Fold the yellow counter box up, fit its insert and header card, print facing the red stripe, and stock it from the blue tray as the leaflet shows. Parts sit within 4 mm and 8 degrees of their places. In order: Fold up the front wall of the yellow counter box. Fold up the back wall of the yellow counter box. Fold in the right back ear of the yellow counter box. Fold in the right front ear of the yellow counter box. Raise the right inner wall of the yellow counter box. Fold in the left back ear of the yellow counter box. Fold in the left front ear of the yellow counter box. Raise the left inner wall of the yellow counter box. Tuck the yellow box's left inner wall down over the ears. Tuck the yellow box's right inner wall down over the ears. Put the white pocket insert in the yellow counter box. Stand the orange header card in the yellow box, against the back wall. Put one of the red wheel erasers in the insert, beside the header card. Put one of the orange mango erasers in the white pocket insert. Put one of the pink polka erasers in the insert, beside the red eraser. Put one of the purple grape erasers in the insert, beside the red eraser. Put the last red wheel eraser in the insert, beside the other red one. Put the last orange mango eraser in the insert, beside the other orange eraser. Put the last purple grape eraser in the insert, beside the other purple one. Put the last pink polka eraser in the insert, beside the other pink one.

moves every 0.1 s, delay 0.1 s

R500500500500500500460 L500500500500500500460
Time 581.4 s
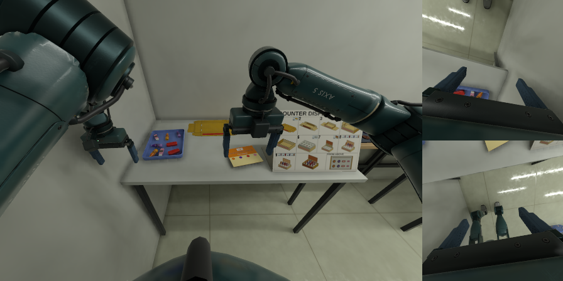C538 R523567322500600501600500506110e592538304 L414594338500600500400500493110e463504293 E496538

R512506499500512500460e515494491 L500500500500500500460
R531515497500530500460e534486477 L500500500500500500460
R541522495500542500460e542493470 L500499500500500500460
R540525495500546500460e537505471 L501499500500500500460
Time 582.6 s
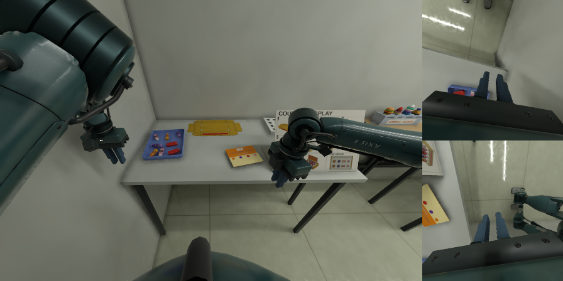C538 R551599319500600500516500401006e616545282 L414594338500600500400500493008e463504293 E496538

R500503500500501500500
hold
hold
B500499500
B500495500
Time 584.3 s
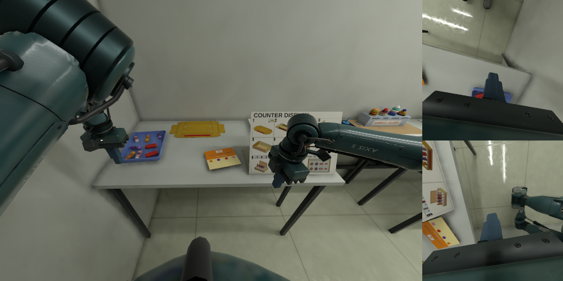C538 R551600319500600500515500401000e619545282 L414594338500600500400500493000e465504293 E496538

R500500500 B503469500
B502472500
B502476499
B502481500
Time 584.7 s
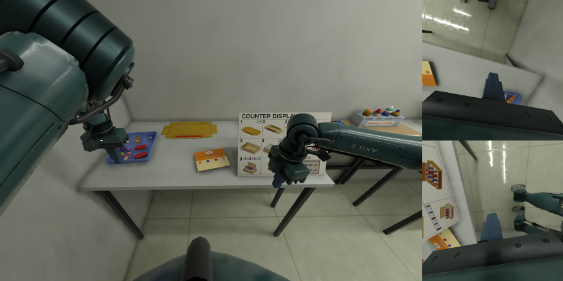C538 R551600319500600500515500401000e618545282 L414594338500600500400500493000e464504293 E496538

B501486500
B501491500
hold
hold
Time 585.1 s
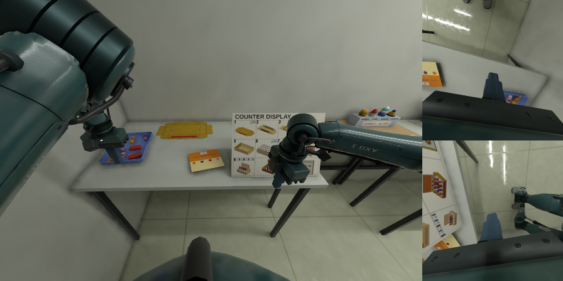C538 R551600319500600500515500401000e616545282 L414594338500600500400500493000e463504293 E496538

hold
hold
hold
hold
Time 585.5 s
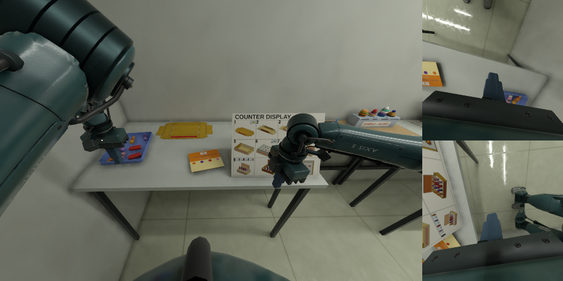C538 R551600319500600500515500401000e617545282 L414594338500600500400500493000e463504293 E496538

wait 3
L500501499499501500500
L499502497498503500500
L498502496498505501500
L498502494497506501500
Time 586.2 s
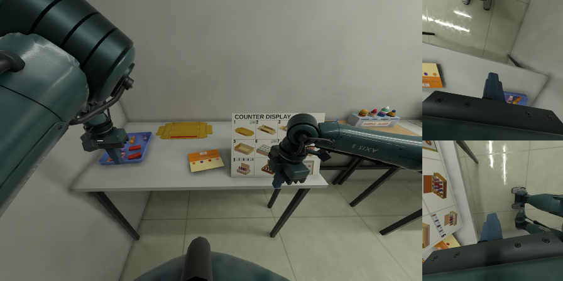C538 R551600319500600500515500401000e617545282 L414594337500600498400500496000e463504293 E496538

L498503493496508501500
L497504492495509501500
L496505490494510501500
L496505488493512501500
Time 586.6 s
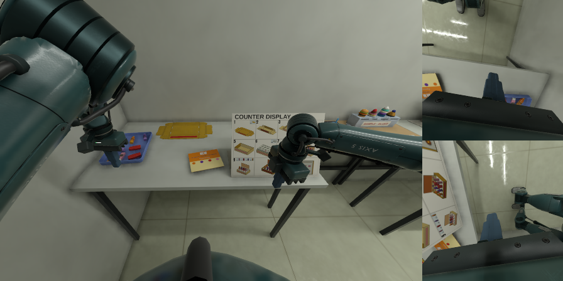C538 R551600319500600500515500401000e617545282 L413596334498600492400499508000e463505294 E496538

L495505487492514501500
L495505486490515500500
L494504485489516500500
L492504484489517500500
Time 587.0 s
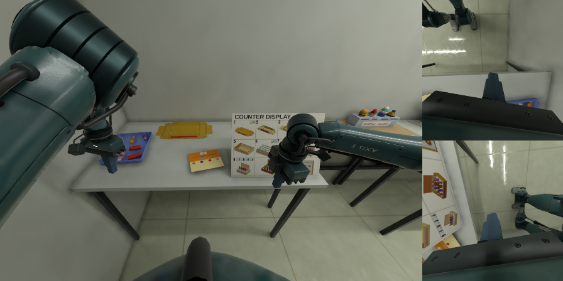C538 R551600319500600500515500401000e617545282 L411598328495598480404501528000e463507295 E496538

L492504482488519499500e501509504
L491503481486520498500e502512505
L491503480485520498500
L489502480484521497500
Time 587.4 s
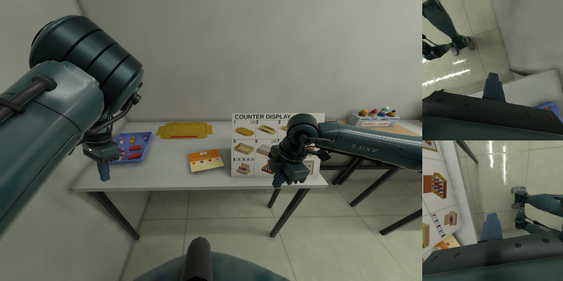C538 R551600319500600500515500401000e617545282 L407599321489593464416510553000e463512297 E496538

L488500478483522496500
L487498478481523495500
L487497478479523494500e500513505
L486495479478523493500e501514505
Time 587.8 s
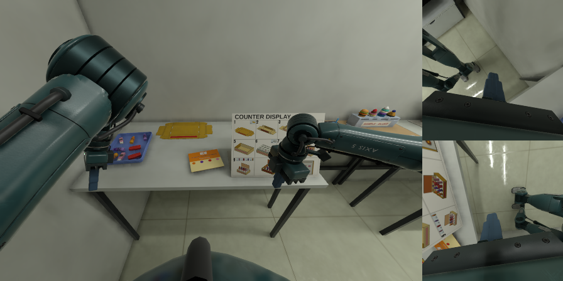C538 R551600319500600500515500401000e617545282 L402599311480582446439532572000e462516299 E496538

L485493479477522492500e501513504
L485490480475522491500e501514504
L484488481473522490500e501515504
L484486483472521488500e500515504
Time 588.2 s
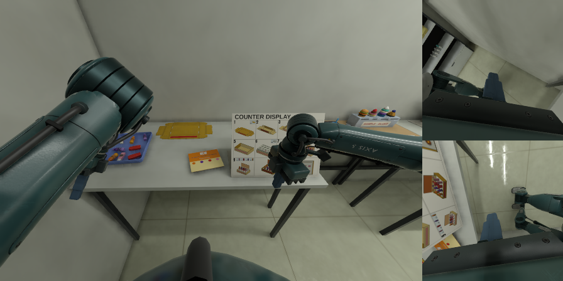C538 R551600319500600500515500401000e617545282 L396595302468563429469564570000e463522301 E496538

L484485485470519487500e499515504
L484482487468518487500e499516504
L485480489467516486500e500516503
L486478492465515486500e500517503
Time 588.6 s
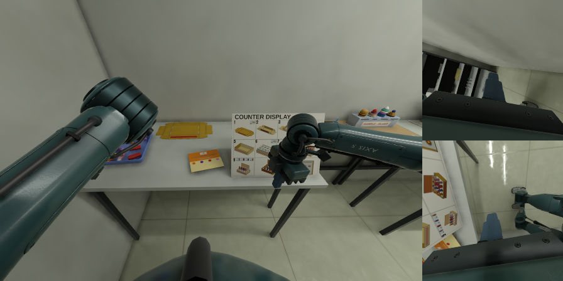C538 R551600319500600500515500401000e617545282 L389588296456535417501592539000e462528302 E496538

L486477496464513485500e500518503
L487476500462510485500
L489476503461507486500
L491475507460505487500
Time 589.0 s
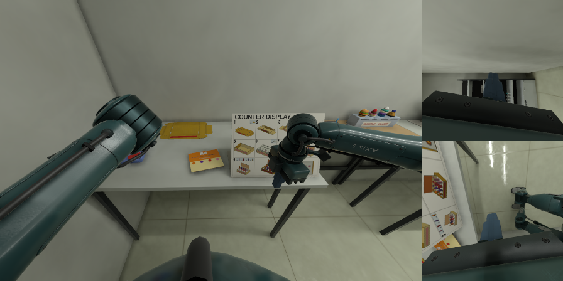C538 R551600319500600500515500401000e617545282 L384579295447505416523597491000e462534303 E496538

L493474511459502489500e501523501
L494473515457499491500
L497473520455496494500
L499470525453493499500
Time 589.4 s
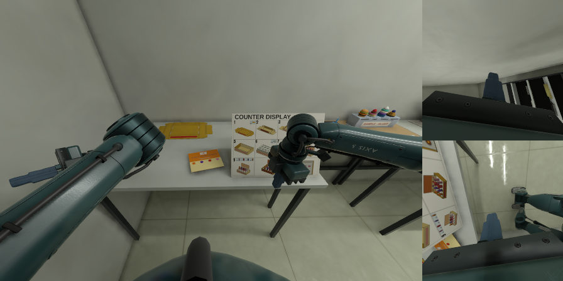C538 R551600319500600500515500401000e617545282 L381567300442460429538563433000e461545304 E496538

L501468530452492509500e495536498
L503465534454495522500e494543495
L506467534463503532500e489545493
L509470530472513536500e487543491
